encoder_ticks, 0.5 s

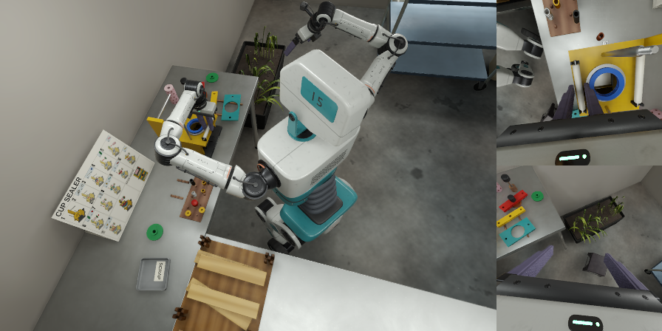R joints 132 76 -104 111 -88 87 -145, 484 -381 284, 50 0 -87, 0 -100 0, 128. L joints 112 33 -110 90 -72 83 -2, 499 169 137, -1 1 -100, 81 58 0, 25. Torso joints 252. Base. Camera -279 421 1209, 41 -22 -89, -62 -78 -9
3553,2909,861,3312,1046,3033,402,128,3318,2420,800,3067,1234,2998,2029,25,252,0,0,2048

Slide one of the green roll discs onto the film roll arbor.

3557,2903,867,3305,1051,3042,399,90,3332,2421,809,3061,1245,3017,2024,25,252,0,0,2048
